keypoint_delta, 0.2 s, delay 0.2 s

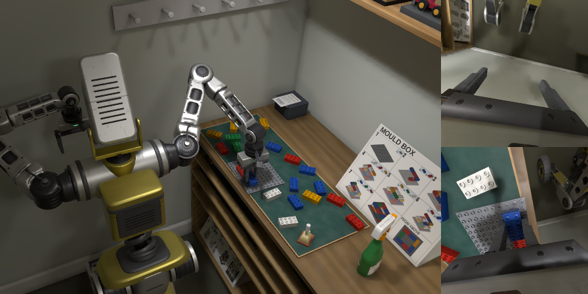R 152 1166 1271, 0 100 0, -92 0 -40, 31. L -487 1041 1285, 0 100 0, -89 0 -46, 110. Base. Camera 1216, 2 63 78, 100 -3 0

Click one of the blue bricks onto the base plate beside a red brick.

R500514501473500488528500512 L500500500 B500500500
